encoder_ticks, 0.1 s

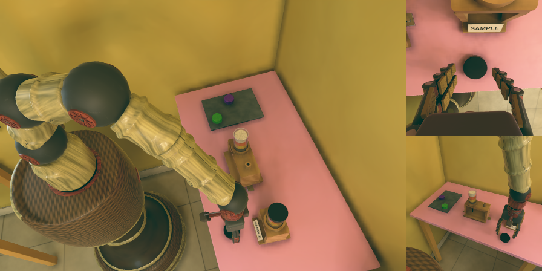R joints 37 24 35 92 0 29 -29, 463 -330 56, -1 0 -100, -14 -99 0, 74. Torso joints 264. Base. Camera 369 -556 1035, 11 52 -85, 93 -34 -9
2473,2325,2443,3097,2044,2376,1715,74,264,0,0,2048

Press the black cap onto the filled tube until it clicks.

2472,2325,2444,3097,2044,2375,1716,74,264,0,0,2048
